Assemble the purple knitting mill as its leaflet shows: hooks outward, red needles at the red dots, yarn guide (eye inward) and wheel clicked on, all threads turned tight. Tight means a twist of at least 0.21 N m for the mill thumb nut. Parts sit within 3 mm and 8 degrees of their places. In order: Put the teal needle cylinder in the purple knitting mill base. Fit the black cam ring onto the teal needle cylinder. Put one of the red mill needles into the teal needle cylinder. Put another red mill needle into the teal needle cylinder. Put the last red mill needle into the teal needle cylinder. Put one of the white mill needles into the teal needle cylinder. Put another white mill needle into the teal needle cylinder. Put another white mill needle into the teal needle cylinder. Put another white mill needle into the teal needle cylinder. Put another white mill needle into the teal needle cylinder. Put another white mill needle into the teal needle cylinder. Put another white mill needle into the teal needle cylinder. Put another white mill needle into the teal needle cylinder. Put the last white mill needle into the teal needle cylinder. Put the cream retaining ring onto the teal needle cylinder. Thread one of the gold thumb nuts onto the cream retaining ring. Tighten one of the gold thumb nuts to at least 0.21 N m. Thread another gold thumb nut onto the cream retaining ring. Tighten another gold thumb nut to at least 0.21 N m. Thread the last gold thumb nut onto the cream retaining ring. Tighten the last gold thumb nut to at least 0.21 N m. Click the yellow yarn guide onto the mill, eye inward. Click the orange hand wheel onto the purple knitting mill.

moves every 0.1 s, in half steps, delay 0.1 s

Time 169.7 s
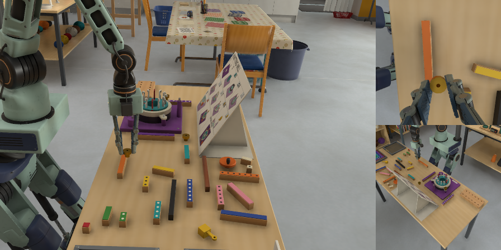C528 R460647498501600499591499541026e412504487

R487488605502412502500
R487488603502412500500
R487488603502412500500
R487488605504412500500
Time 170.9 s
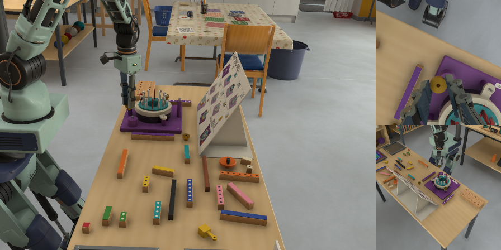C528 R451638566501600500424501565026e435514499

R487490603502412500500
R488494597502412500500e569560545
R492504568500432500500e565564528
R495512540502452500500e559562511
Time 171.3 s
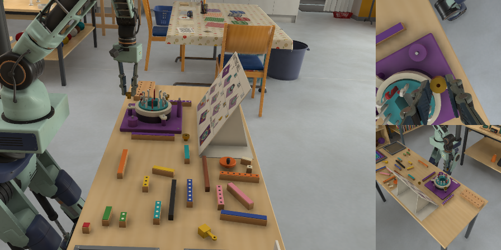C528 R449637585500600499401501510026e449527508

R495518524502462500500e565574498
R495518522502464500500e584612492
R500528516500472500500e575618493
R501536508500482500500e555602497
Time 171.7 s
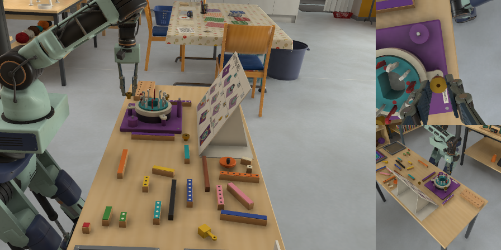C528 R449642590500600500401500484026e465548507

R498528502500490500500e529558497
hold
hold
R500500500
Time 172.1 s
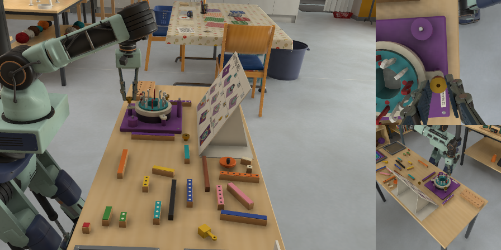C528 R448645590500600500402500480026e468555507

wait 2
R502502498
R502504498
R500504498
R500506500
